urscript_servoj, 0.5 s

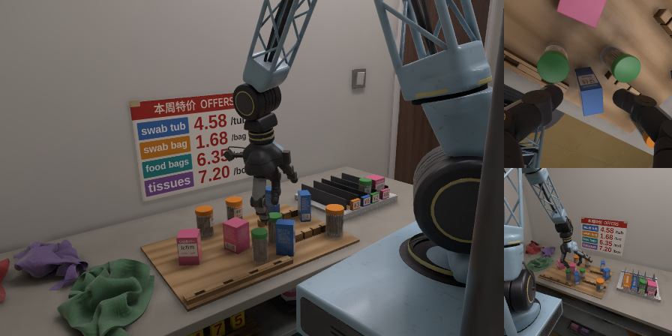R joints -29 13 -27 135 -7 30 70, 515 -10 148, 8 -16 -98, 49 -86 18, 55, tips 0 -40 176, 30 123 159, 0 38 178, -30 124 157. Torso joints 499. Camera -156 552 499, 76 -58 -28, -61 -79 -4
servoj([-0.5129, 0.2247, -0.4720, 2.3504, -0.1308, 0.5242, 1.2214])
rq_move(164)
set_thumb([0.000, -0.040, 0.176])
set_index([0.030, 0.123, 0.159])
set_middle([0.000, 0.038, 0.178])
set_ring([-0.030, 0.124, 0.157])
set_torso([0.499])

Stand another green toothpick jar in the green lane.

servoj([-0.6175, 0.2513, -0.4759, 2.3507, -0.1319, 0.5240, 1.4393])
rq_move(163)
set_index([0.030, 0.125, 0.156])
set_middle([0.000, 0.039, 0.178])
